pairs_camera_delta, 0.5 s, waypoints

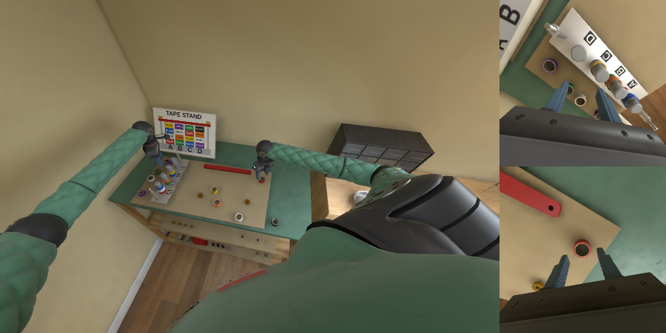R 73 50 962, 0 64 77, 87 -38 32, 52. L -505 -36 945, 0 65 76, 34 72 -61, 52. Base. Camera 1658, 0 -64 -77

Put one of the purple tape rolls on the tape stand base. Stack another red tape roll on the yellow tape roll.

R: position x=+0 y=+0 z=+0 | L: position x=-21 y=-19 z=+74 rotation rx=+0.6 ry=+12.9 rz=+15.4 | base forward=+0 left=+0 turn_left=+0.0
